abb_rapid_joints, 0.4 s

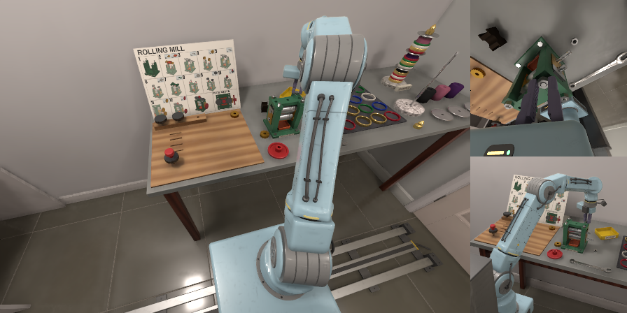R joints 20 35 -10 70 -21 89 153, 590 -249 163, 1 0 -100, -48 -88 0, 16. Torso joints 376. Base. Camera 14 166 557, 61 -16 -78, -25 -97 0
MoveAbsJ [19.6,34.7,-9.9,70.3,-20.5,89.5,153.0], vmax, fine, tool0;
g_MoveTo 16.0;
Set_torso [375.7];
Set_base [0.0,0.0,0.0];

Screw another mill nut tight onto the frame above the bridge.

MoveAbsJ [17.3,34.6,-13.8,71.0,-18.3,89.4,166.1], vmax, fine, tool0;
g_MoveTo 0.1;
